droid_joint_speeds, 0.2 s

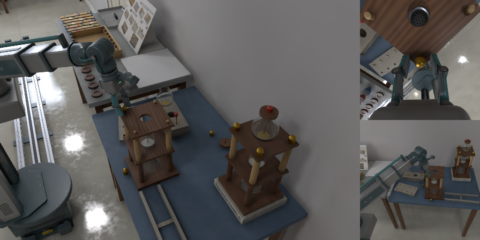R joints 47 106 87 88 0 -93 1, 503 -482 309, 15 -16 -98, -74 -68 0, 44. Torso joints 587. Camera 297 -1339 1011, 34 66 -67, 89 -46 -1

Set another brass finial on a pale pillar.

[-0.02, 0.18, 0.020, 0.020, -0.01, -0.20, 0.04, 0.55, 0.000]
